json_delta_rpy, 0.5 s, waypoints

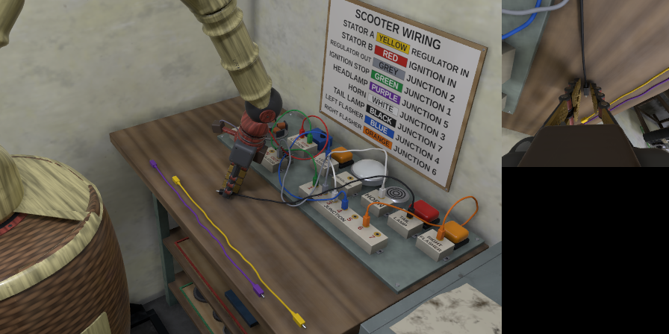R 75 -579 24, 33 8 -94, -46 88 -8, 21. Base. Camera -707 133 806, 58 -59 -56, -71 -71 0

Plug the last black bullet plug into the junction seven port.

{"arm": {"position": {"x": -0.9, "y": 1.0, "z": -2.9}, "rotation": {"roll": 0.1, "pitch": 0.1, "yaw": 0.0}, "grip": 0.00}, "base": {"forward": 0.6, "left": -0.3, "turn_left": 0.0}}
